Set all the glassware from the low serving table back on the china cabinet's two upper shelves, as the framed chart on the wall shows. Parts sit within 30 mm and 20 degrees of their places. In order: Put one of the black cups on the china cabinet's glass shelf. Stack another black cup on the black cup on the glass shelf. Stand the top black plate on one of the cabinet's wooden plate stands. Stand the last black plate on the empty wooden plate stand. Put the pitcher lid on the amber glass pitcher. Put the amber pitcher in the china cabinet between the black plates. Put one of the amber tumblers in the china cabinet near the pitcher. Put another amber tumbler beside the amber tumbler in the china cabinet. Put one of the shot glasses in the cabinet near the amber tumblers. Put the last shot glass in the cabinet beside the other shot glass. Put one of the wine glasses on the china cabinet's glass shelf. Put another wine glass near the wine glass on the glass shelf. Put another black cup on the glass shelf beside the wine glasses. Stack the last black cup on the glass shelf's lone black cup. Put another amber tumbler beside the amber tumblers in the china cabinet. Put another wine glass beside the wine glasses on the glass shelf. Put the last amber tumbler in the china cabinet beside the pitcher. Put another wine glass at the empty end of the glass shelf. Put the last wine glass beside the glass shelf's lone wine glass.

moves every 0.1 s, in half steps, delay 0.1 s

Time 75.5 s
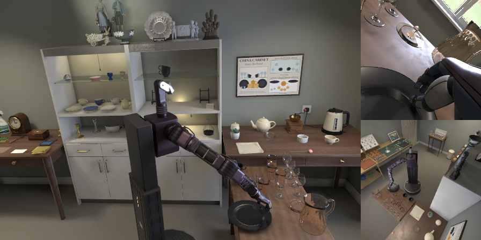C520 R613760551503600499599497490013t512527605i518552605m503552605r489552602l477554592e551669523

R527500497
hold
hold
hold
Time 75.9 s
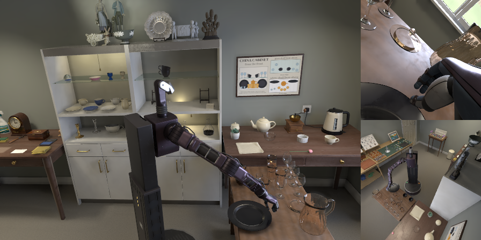C520 R621760550504600499599496490012t512527605i518552605m503552605r489552602l477554592e553671528

hold
R499516502501500498500
R499532502
R500540504501500498500
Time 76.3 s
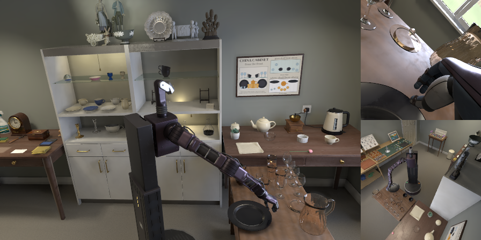C520 R620761550504600499599496490012t512527605i518552605m503552605r489552602l477554592e553671529

R500536504
R500522504
hold
hold
